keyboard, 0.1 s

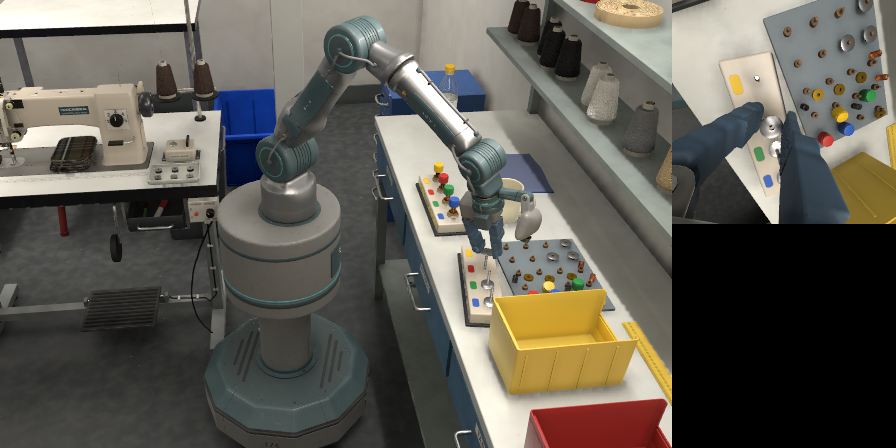R 359 933 1270, 24 97 8, 82 -16 -56, 27. Camera 1025, 0 56 83, 100 0 0

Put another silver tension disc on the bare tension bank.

> f2 x4
